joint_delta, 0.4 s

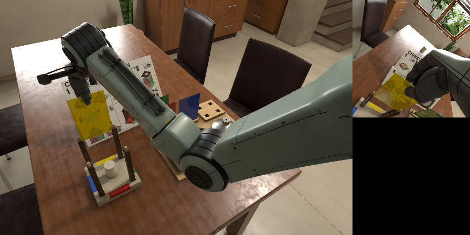R joints -78 28 95 -16 -86 20, 254 640 370, 4 4 -100, 59 81 6, 0, tips 20 48 148, 30 65 150, 8 65 150, -13 52 67. Torso joints 823. Base. Camera -152 191 809, 68 26 -69, 37 -93 1

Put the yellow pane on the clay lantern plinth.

R494481465490549512500t502514495i499493498m499493497r500500500 B500500500
